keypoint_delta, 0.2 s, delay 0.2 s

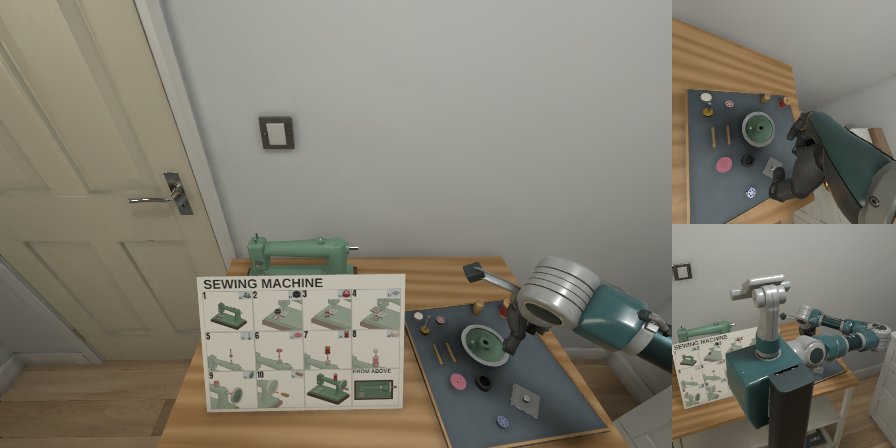R 333 506 301, -2 99 -16, 58 14 80, 29, tips 16 16 108, 16 77 108, 6 44 74, -10 40 66, -21 39 60. Base. Head -8 37. Camera 694, 0 61 79, 100 0 0

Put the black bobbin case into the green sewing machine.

R499554485487505525514498512t500500499i500501500m500500500r500500500l500500500
